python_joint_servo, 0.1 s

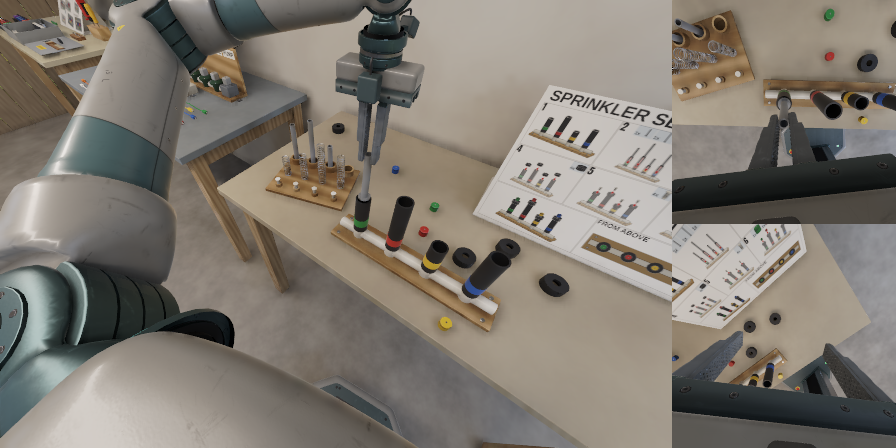R joints 142 40 -128 82 -53 96 -93, 603 -348 418, 0 0 -100, -83 -55 0, 128. L joints 107 40 -85 112 108 -100 74, 532 182 271, 0 0 -100, 0 -100 0, 16. Torso joints 648. Base. Camera 123 36 568, 56 31 -77, 48 -88 0
right.servo_j([2.483, 0.696, -2.235, 1.429, -0.930, 1.674, -1.623])
right.gripper.move(0.128)
left.servo_j([1.863, 0.699, -1.486, 1.948, 1.878, -1.737, 1.287])
left.gripper.move(0.016)
torso.move(0.648)
base.move(0.000, 0.000, 0.000)

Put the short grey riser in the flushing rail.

left.servo_j([1.852, 0.703, -1.489, 1.959, 1.868, -1.728, 1.293])
left.gripper.move(0.000)
